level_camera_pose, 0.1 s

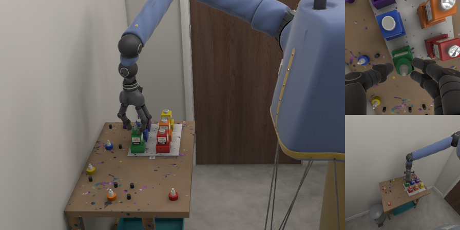R -209 824 1493, 0 100 0, 89 0 -45, 36, tips 0 -30 176, 15 28 178, -15 28 178. Base. Camera 946, -3 46 89, 100 6 0
R448706623500600500589500455036t500500500i500500500m500500500 B500500500

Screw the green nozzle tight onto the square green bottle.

R448706623500600500600500498035t500501500
